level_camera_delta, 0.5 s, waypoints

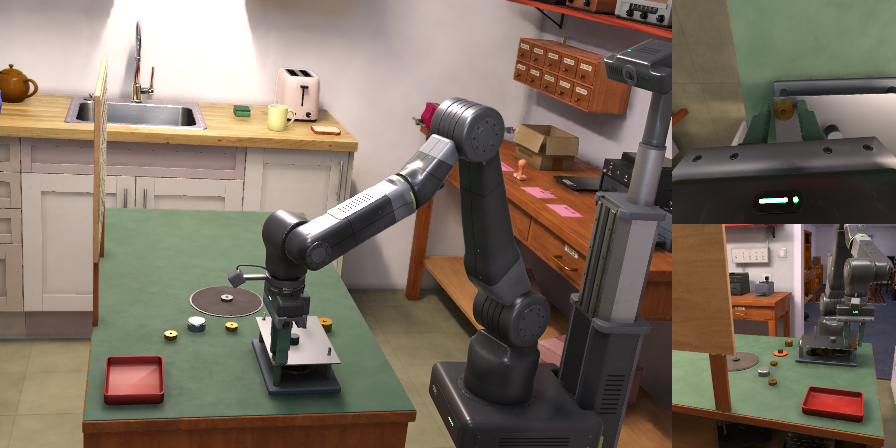R -31 715 1376, 0 100 0, -30 0 95, 33. Base. Camera 798, 3 32 95, 99 -10 0

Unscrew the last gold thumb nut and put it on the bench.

R501501500500625500500 B500500500
